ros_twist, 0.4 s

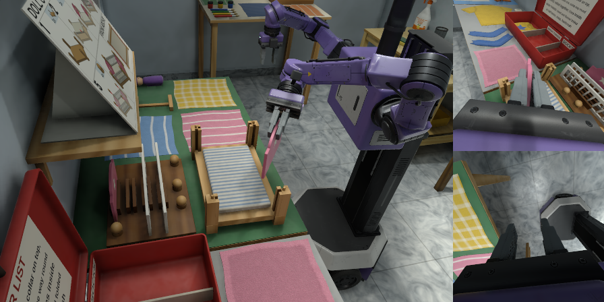R 350 -370 142, 0 0 -100, -100 -9 0, 43. L 493 319 259, 43 81 -41, 88 -47 0, 11. Base. Camera 734 1033 793, -12 -76 -63, -99 12 5

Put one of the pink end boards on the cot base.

right_twist: {linear: {x: 0.000, y: 0.000, z: 0.000}, angular: {x: 0.00, y: 0.00, z: 0.00}}
right_gripper: {position: 0.043}
left_twist: {linear: {x: 0.068, y: 0.033, z: 0.001}, angular: {x: -0.01, y: 0.00, z: -0.50}}
left_gripper: {position: 0.000}
cmd_vel: {linear: {x: 0.000, y: 0.000}, angular: {z: 0.000}}
